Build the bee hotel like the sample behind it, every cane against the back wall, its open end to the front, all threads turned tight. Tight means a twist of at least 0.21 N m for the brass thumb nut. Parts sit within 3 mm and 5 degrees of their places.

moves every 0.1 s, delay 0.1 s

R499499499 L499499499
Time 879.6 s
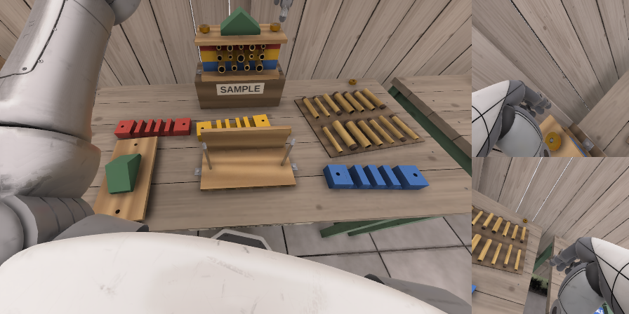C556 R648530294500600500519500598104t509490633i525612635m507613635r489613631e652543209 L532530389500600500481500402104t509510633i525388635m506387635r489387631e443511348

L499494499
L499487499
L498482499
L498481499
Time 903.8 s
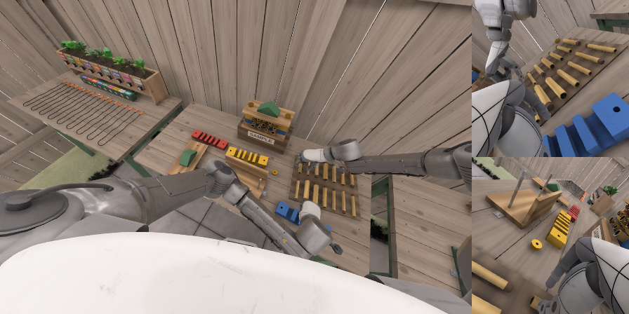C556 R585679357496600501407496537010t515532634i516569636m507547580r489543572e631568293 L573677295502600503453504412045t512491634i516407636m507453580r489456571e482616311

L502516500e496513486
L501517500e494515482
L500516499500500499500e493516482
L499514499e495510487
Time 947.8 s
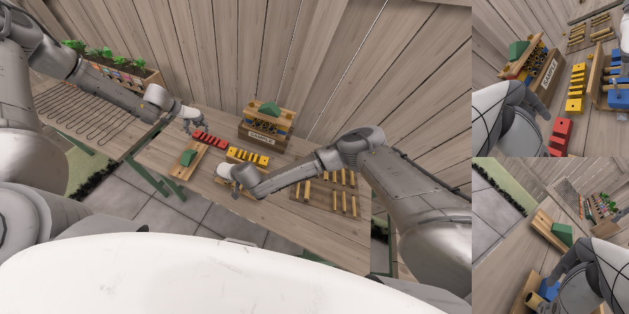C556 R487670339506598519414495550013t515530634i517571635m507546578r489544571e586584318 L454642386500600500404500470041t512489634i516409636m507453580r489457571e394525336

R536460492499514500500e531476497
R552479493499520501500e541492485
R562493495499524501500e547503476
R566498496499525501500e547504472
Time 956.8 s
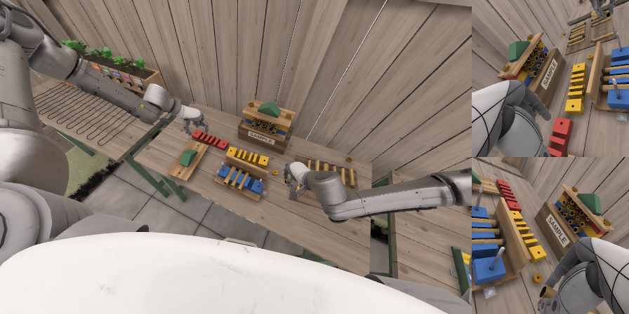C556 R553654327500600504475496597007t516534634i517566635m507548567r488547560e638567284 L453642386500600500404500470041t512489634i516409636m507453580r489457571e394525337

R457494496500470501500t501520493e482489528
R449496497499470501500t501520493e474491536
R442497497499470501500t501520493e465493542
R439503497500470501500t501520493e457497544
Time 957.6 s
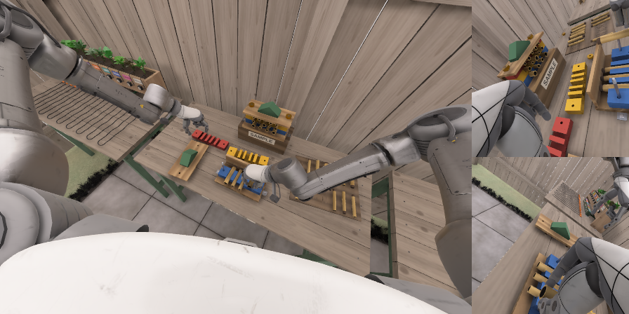C556 R514660324497600502413497550007t516534634i517566635m507548567r488547560e615564311 L454642386500600500404500470041t512489634i516409636m507453580r489457571e394525336

R500540499t501520493
R501525499t501520493e497523493
R500511499t501520493
R500502500t501520493
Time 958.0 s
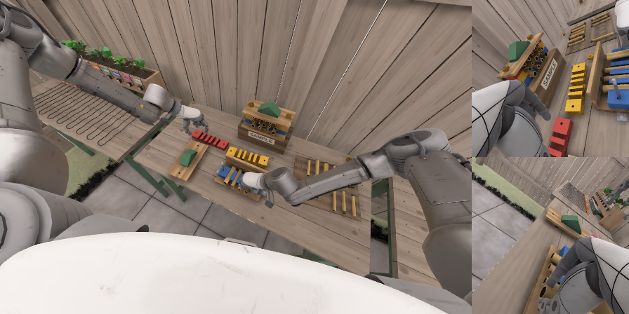C556 R512675324496600502413496549007t516534634i517566635m507548567r488547560e611579308 L453642386500600500404500470041t512489634i516409636m507453580r489457571e393525336

Rt501520493
Rt501520493
R501501499500501500500t501520493
R501505500500504500500t501520493
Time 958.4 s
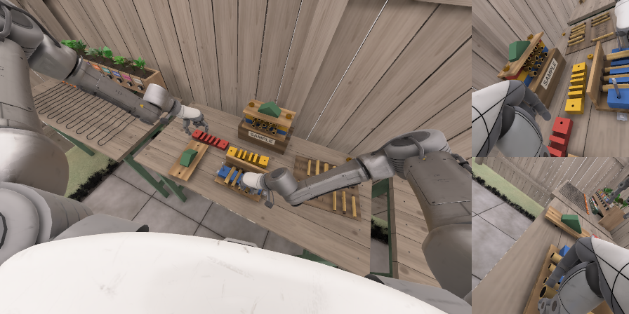C556 R513675324496600502413496549007t516534634i517566635m507548567r488547560e611580308 L454642386500600500404500470041t512489634i516409636m507453580r489457571e394525336

R500510501501504500500t501520493
R500513501t501520493
R501512502t501520493
R503509503t501520493
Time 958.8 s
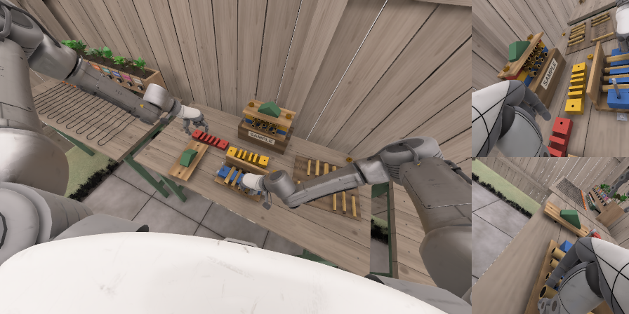C556 R512680325497600503415496553007t516534634i517566635m507548567r488547560e610584306 L454642386500600500404500470041t512489634i516409636m507453580r489457571e394525336

R504505504t501510497i502490497
Rt500501500i500500501
Rt500499500i500501500
hold
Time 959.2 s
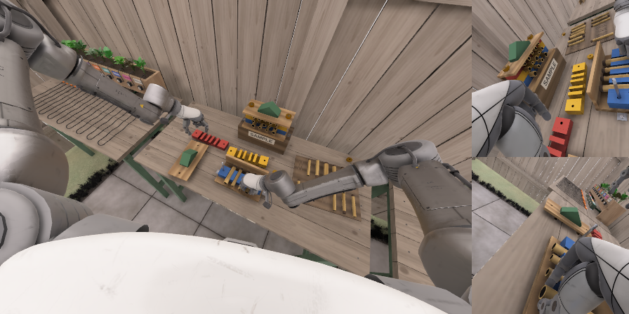C556 R513682327496600503415496552009t516533634i517568636m507548567r488547560e611586305 L454642386500600500404500470041t512489634i516409636m507453580r489457571e394525336

Rt500499500i500500499
Ri500501500
Rt500498500i500502500
hold
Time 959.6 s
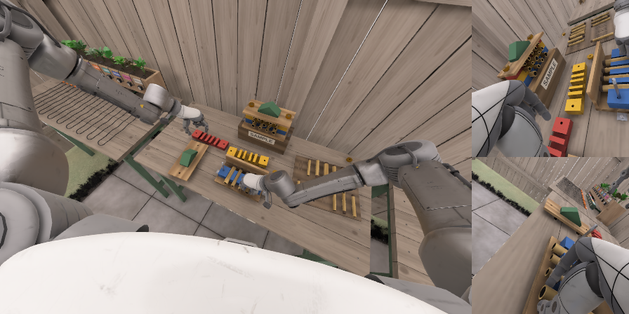C556 R513682327497600503415496553011t515532634i517569635m507548567r488547560e611586305 L454642386500600500404500470041t512489634i516409636m507453580r489457571e394525336

Rm500500501
Ri500501500m500500502r500498505
Ri500501500m500499508r501497507
Rm500499505r501498508
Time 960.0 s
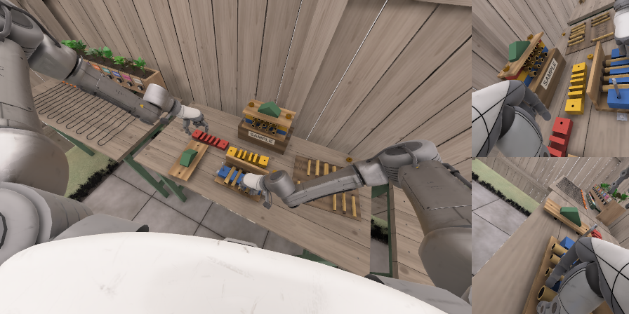C556 R513682327497600503415496553013t515530634i517570635m507548569r489546562e611586305 L454642386500600500404500470041t512489634i516409636m507453580r489457571e394525336

Rt500499500i500501500m500499508r500499506
Rm500500506r500499504
Rr500499503
R500494499i499500500 L509502498500497500500t500498500i501504500
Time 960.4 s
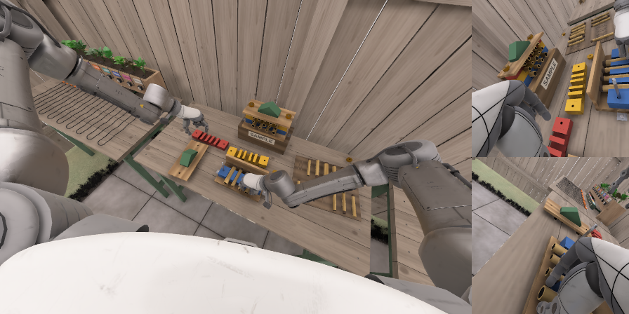C556 R513682327497600503415496553014t515530634i517572635m507547578r489544570e611586305 L454642386500600500404500470041t512489634i516409636m507453580r489457571e394525336

R500483499m500500502 L524508497500491500500t500501500i501500500
R500469498 L540514494500484499500i500499500
R499457495e503463514 L551518493501479499500e482571495
R503451495e506455513 L556519493502476499500e494581498
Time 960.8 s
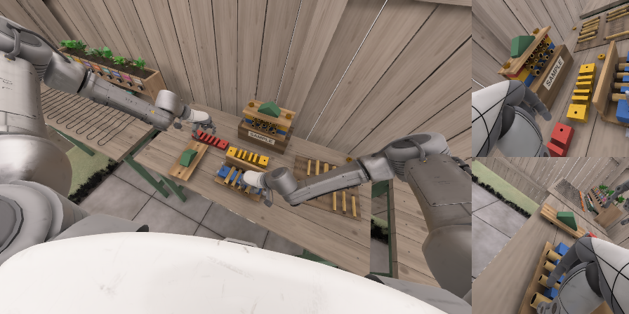C556 R513673326496600503415495553014t515529634i516572635m507547580r489543571e611581307 L465646385500600499410500456042t512489634i517410636m507453580r489457571e390534336

R512449497e513451507 L560519494502474499500t500501500i500499500e512580502
R528460502500499499500t500501500i500498500 L562520494502474499500i500499500e527575506
R543477507501498499500t500507499i501492498m500500498r500500499 L564521494503474499500t500501500e540568508
R553491511501498499500t500499500i500499500m499500500r500501500 L564522493503474499500t500501500i500499500e551561509
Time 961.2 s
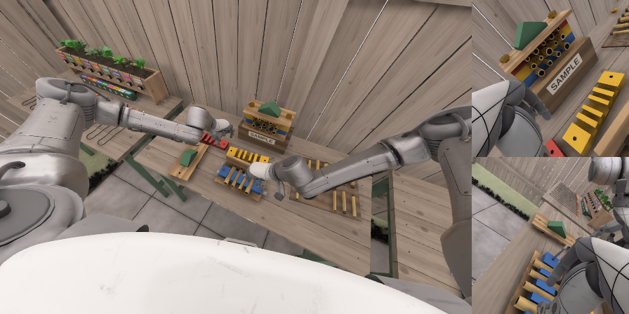C556 R521655326497600504415496552013t515530634i516571636m507547580r489543571e618562309 L490655383500600500431500427043t512490634i516408636m507453580r489457571e394564337

R556497512501498499500t500505499i501494499m500500499r500500499 L564522492502474499500t500501500i500499500e560556507
R556499512501498499500t500498501i500503501m500500501r500500501 L559525493502476499500t500501500i500499500e563550503
R554500511502497499500t500504499i500497499r500499500 L550530494503479499500t500501500i500499500e561546497
R554502510t500498501i499503501r500500501 L535532495502485500500e548538492
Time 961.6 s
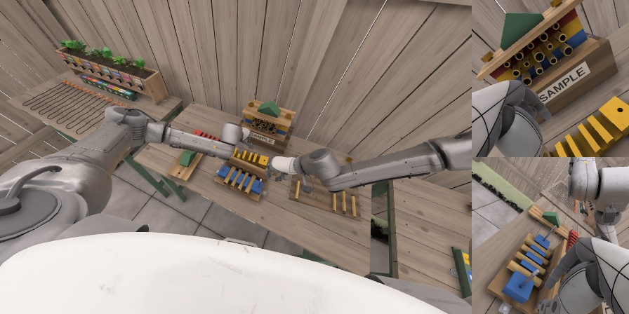C556 R543654332498600506413496549009t516533634i517568635m507547580r489543571e630553297 L513665381501600502461502408044t512491634i516408636m507453580r489457571e415587340

R554504509501498499500 L517530496502492500500e529527491
R554505508501498499500 L504521498
R553507508502497498500 L499511499
R553508506502498498500
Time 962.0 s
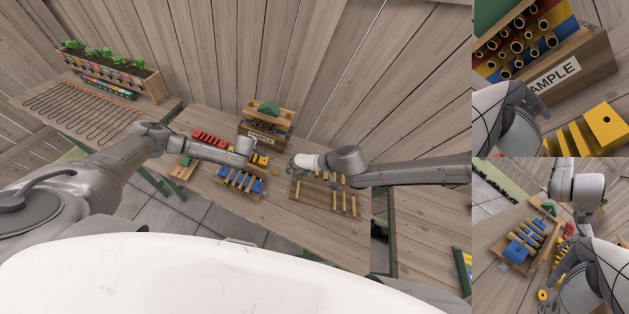C556 R566655336499600508411495546011t515531634i516570636m507547580r489544572e640550284 L520676380501600504471504404045t512491634i516407636m507453580r489457571e428598337

R554509505502498499500
R554510505502498499500 L499499499
R554510505502498499500
R553510504502497498500
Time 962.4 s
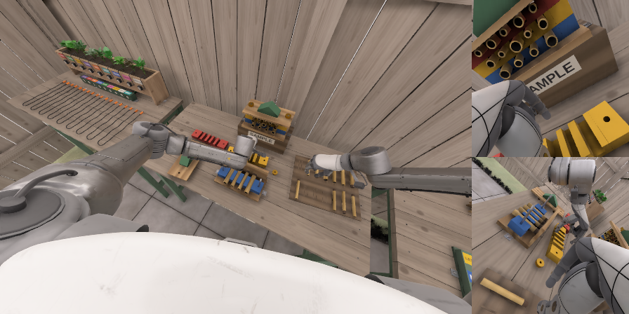C556 R589660339500599511410495543011t515531634i516570636m507547580r489544572e646552272 L520676380501600504470504405045t512491634i516407636m507453580r489457571e428598337

R553510504503497498500
R553510505503498498500
R553510504502498499500
R550515504502498499500
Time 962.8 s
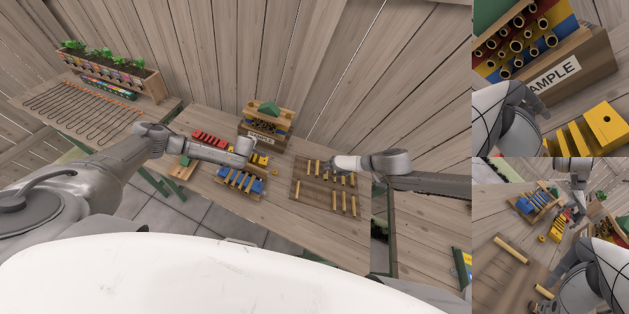C556 R611664341501599514408495539011t515531634i516570636m507547580r489544572e649556265 L520676380501600504470504405045t512491634i516407636m507453580r489457571e428598337

R543524504502498499500
R529530502
R514529501
R503521500
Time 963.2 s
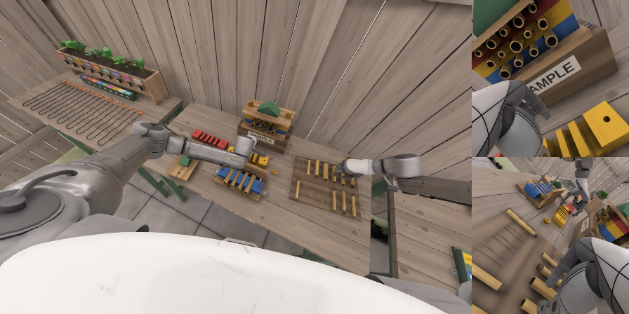C556 R627675342500599516407495537011t515531634i516570636m507547580r489544572e647565265 L520676380501600504470504405045t512491634i516407636m507453580r489457571e428598337

R499509499
hold
hold
R498499499500500499500
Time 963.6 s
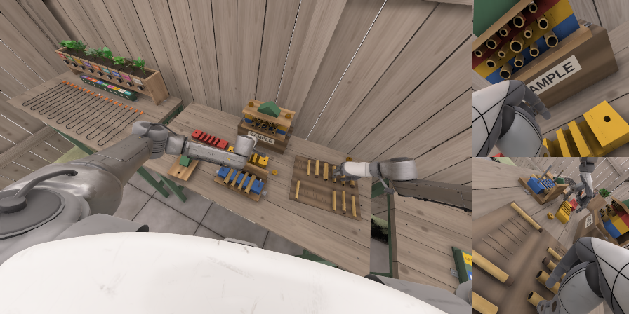C556 R628679342501599516407495537011t515531634i516570636m507547580r489544572e646570266 L520676380501600504470504405045t512491634i516407636m507453580r489457571e428598337

hold
hold
L499505499
L498511499
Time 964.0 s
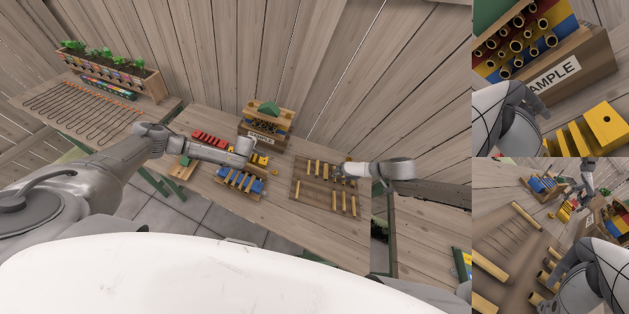C556 R628679342502599516407496537011t515531634i516570636m507547580r489544572e646570266 L520676380501600504470504405045t512491634i516407636m507453580r489457571e428598337

L498516498
L499518499
L499517499
L499514499500500499500
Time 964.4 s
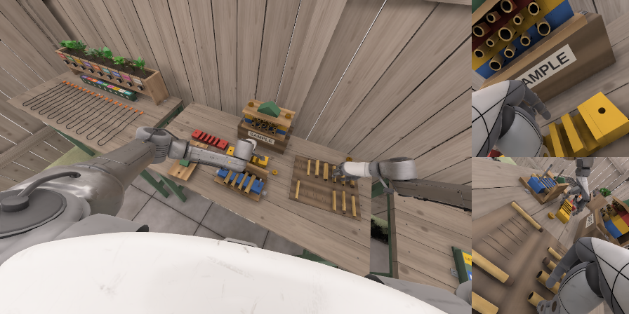C556 R628679342502599516407496537011t515531634i516570636m507547580r489544572e646570267 L520683380501600504470504405045t512491634i516407636m507453580r489457571e430602334

L499508499
L499502499
L499499499500500500500
Li500501500
Lt501497500i500504500
hold
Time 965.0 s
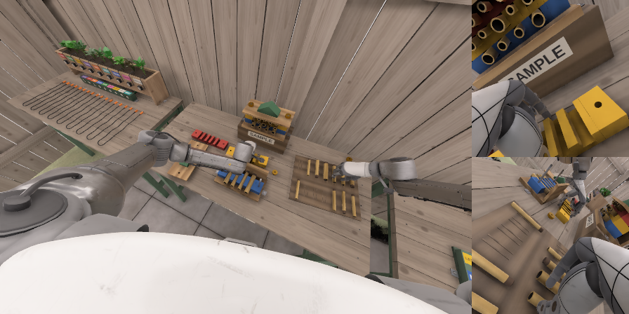C556 R628679342502599516407496537011t515531634i516570636m507547580r489544572e646570267 L520687380501600504470504405045t512491634i516407636m507453580r489457571e431605333

Li500504500
Lt501497500i500505500
hold
Li500505500
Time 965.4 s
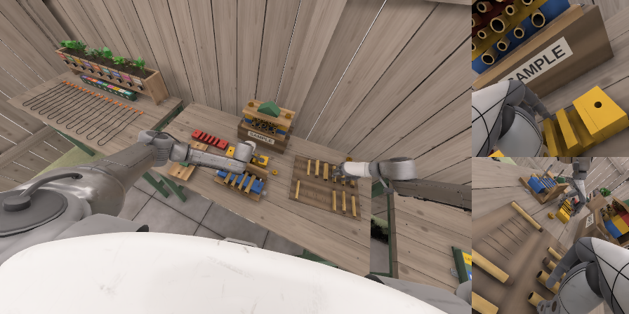C556 R628679342502599516407496537011t515531634i516570636m507547580r489544572e646570267 L520687380501600504470504405040t512488634i516412636m507453580r489457571e431605333

Lt500502500i500505500
Lt500502500i500501500
Lt500491500i501509499m500500499r500500499
Lt501480498i502518497m500500496r500500497
Lt502473496i503525494
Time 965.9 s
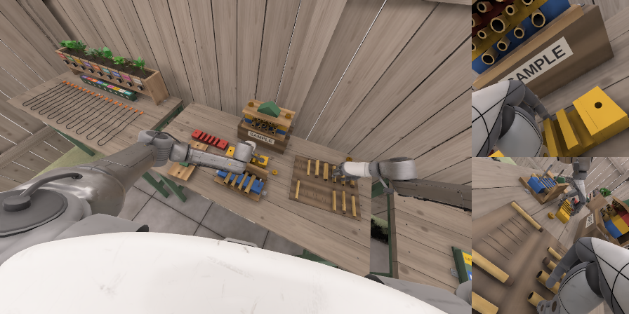C556 R628679342502599516407496537011t515531634i516570636m507547580r489544572e646570267 L520687380501600504470504405037t512488634i516417636m507453580r489457571e431605333

Lt501475496m500500497r500500497
Lt502473495i503527493m500500497r500500497
Lt502473495m500500497r500500497
Lt502473495m500500497r500500497
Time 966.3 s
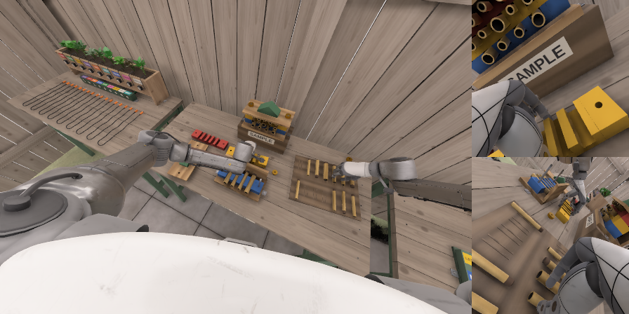C556 R628679342502599516407496537011t515531634i516570636m507547580r489544572e646570267 L520687380501600504470504405034t513486634i517418635m507453576r489457567e431605333

Lt502474495m500500497r500499497
L498497499t502474495m500500497r500499497e502496503
L498489499t502474495m500500497r500499497
L499478499t502473495m500500497r500499498
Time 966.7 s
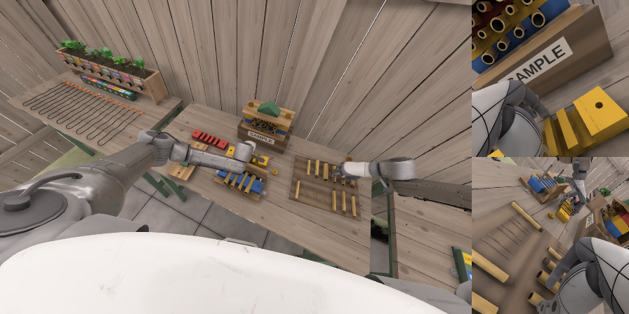C556 R628679342502599516407496537011t515531634i516570636m507547580r489544572e646570267 L520686380501600504470504405034t513486634i518418635m507453572r489456563e431604333

L499464496t502473495m500499497r500499498
L497454493500501500500t502473495r500499499e489476513
R499498499 L494452484500502501500t502473495r500498499e486474513
L491455474500502502500t502473495e485478510
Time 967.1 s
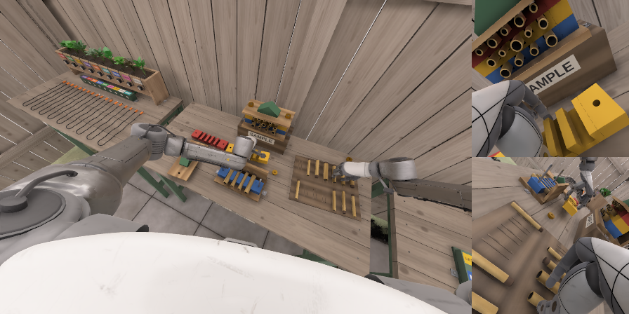C556 R628679342502599516407496537011t515531634i516570636m507547580r489544572e646570266 L519674379502600504470504405035t513486634i518418635m507452568r489455561e426598337

L489463463501503503500t502473495e485486505
L488470456501504503500t502473495e485491501
L487476452501504503500t503473495e488495499
L486480451500504504500t503473495e491497499
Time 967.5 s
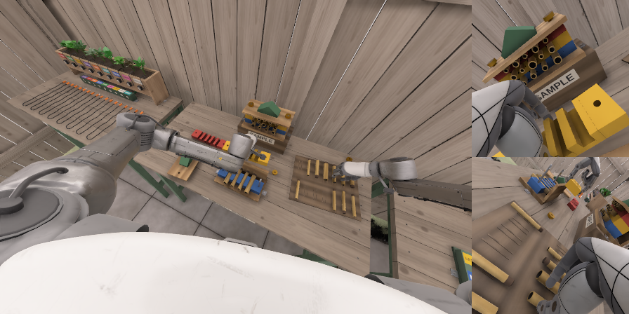C556 R628679342502599516407496537011t515531634i516570636m507547580r489544572e646570266 L516658365499600506466505406035t513486634i518418635m507452568r489453560e419591339

L486481452500504504500t503473495e494499499
L487484455500504503500t503473495e496501498
L491496467500503502500t503473495e499504497
L495508481500502502500t503473496i502526494
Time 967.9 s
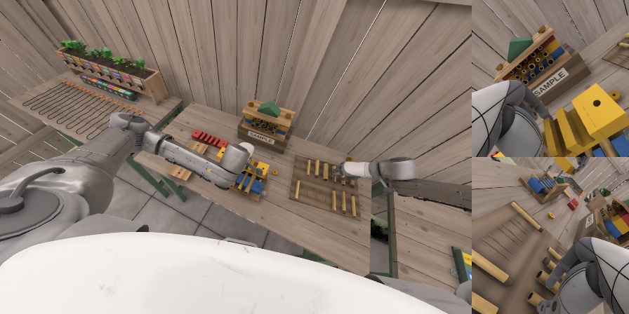C556 R628679343502599516407496537011t515531634i516570636m507547580r489544572e646570267 L510650347496600507461505408035t513486634i518418635m507452568r489453560e415591338

L497509492t503473496
L498504497t503473495
Lt503473495
Lt503473495
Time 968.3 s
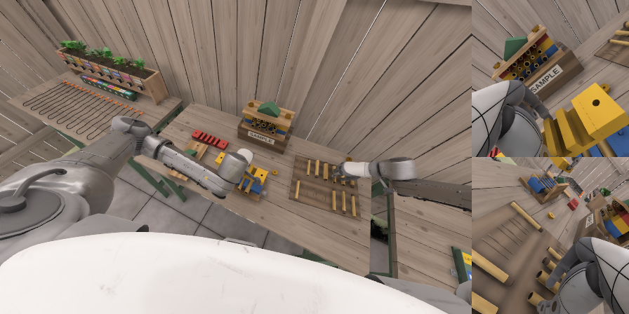C556 R628679343502599516407496537011t515531634i516570636m507547580r489544572e646570267 L509653342494600507459504409035t513486634i517418635m507452568r489453560e415593336

Lt503474495
Lt503474495
L499500499t503474495
L500502499500499500500t503474495
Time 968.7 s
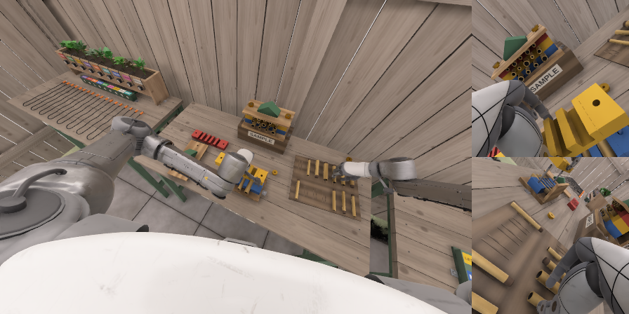C556 R628679343502599516407496537011t515531634i516570636m507547580r489544572e646570267 L509653342494600507459504409035t513486634i517418636m507452568r489453560e415594337

L500504499t503474495
L499505499t503474495
L499505499t503474495
L499505499t504474495
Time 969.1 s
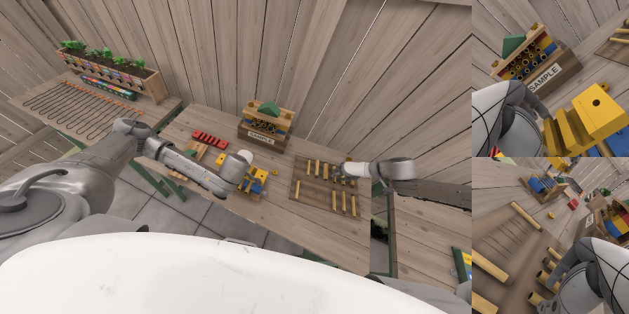C556 R628679343502599516407496537011t515531634i516570636m507547580r489544572e646570267 L509655342494600507460504408035t513486634i517418636m507452568r489453560e416595336

L499504499t504474495
L498504499t504474495
L499505499t504474495
L499505499
